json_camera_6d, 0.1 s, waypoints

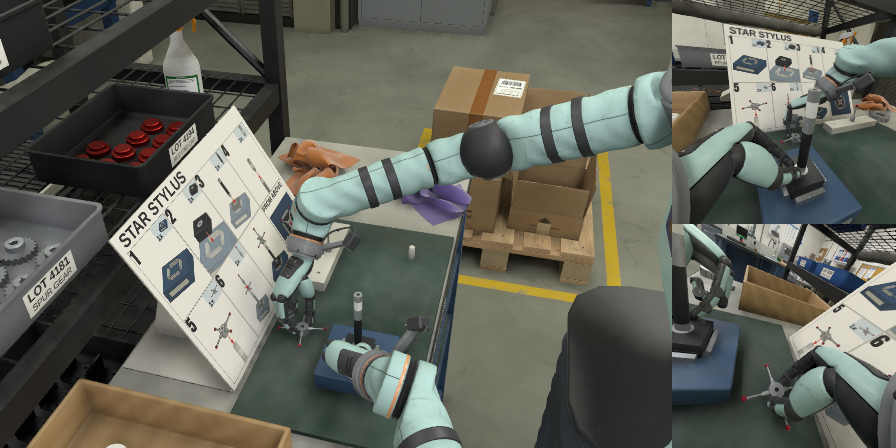R -58 167 1067, 23 91 34, -78 38 -50, 6, tips 13 26 104, 13 53 105, 5 36 59. L 28 188 962, 21 11 97, 96 15 -23, 0, tips 15 -32 105, 14 -46 105, 5 -37 61. Base. Camera 1649, -2 -81 -59
{"right": {"position": [-0.058, 0.167, 1.067], "rotation": [0.582, 0.147, -0.800, -0.780, 0.381, -0.497], "gripper": 0.006, "thumb": [0.013, 0.026, 0.104], "index": [0.013, 0.053, 0.105], "middle": [0.005, 0.036, 0.059]}, "left": {"position": [0.028, 0.188, 0.962], "rotation": [0.173, -0.982, 0.074, 0.961, 0.152, -0.229], "gripper": 0.000, "thumb": [0.015, -0.032, 0.105], "index": [0.014, -0.046, 0.105], "middle": [0.005, -0.037, 0.061]}, "base": [0.000, 0.000, 0.000]}

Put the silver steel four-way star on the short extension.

{"right": {"position": [-0.058, 0.164, 1.065], "rotation": [0.579, 0.154, -0.801, -0.782, 0.382, -0.492], "gripper": 0.000, "thumb": [0.014, 0.032, 0.103], "index": [0.014, 0.048, 0.104], "middle": [0.005, 0.036, 0.057]}, "left": {"position": [0.028, 0.191, 0.964], "rotation": [0.175, -0.981, 0.079, 0.962, 0.153, -0.228], "gripper": 0.001, "thumb": [0.013, -0.031, 0.104], "index": [0.014, -0.046, 0.105], "middle": [0.005, -0.037, 0.061]}, "base": [0.001, 0.001, 0.000]}
